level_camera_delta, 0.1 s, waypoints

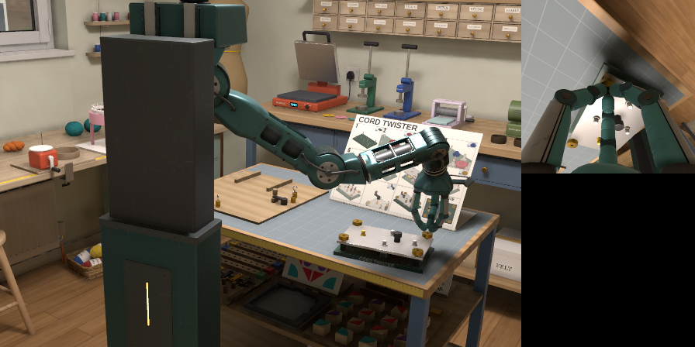R 451 572 1445, -1 100 -1, -48 -1 -88, 6, tips 0 -12 153, 10 6 153, -10 6 153. Base. Camera 651, 1 29 96, 100 -2 0

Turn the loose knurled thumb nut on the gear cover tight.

R500513501500454500499t500501500i500500499m500500500 B500500500
